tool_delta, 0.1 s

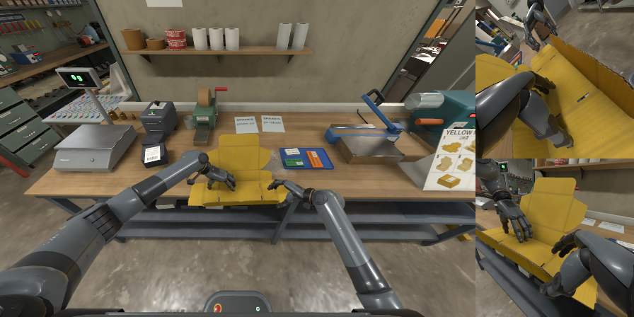R 167 622 373, -59 81 1, -29 -22 93, 68, tips 17 6 124, 27 88 125, 6 92 125, -16 90 121. L -82 659 444, 3 100 2, -100 3 -1, 96, tips 17 9 122, 29 -106 123, 6 -107 125, -18 -107 121. Base. Head 0 46. Camera 1536, 0 71 70, 100 0 0

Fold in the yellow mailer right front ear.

R489525516496500504501t500498500i500502500m500498500r500500500 L503503515495502500500t500499500i500500500m500502502r500500500 B500500500
